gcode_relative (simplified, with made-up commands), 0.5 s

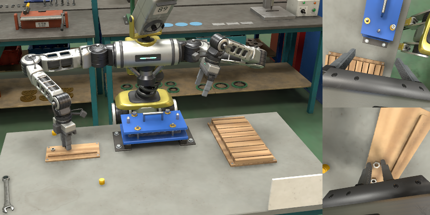R 351 -382 22, 0 0 -100, 86 51 0, 26. L 312 203 233, 1 -31 -95, -100 -1 0, 110. Base. Camera 1961 -243 1002, -88 14 -45, 16 99 1

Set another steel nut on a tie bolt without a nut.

T1 G91 G1 X0.2 Y4.0 Z10.2 A0.0 B0.1 C-0.5 S0.0
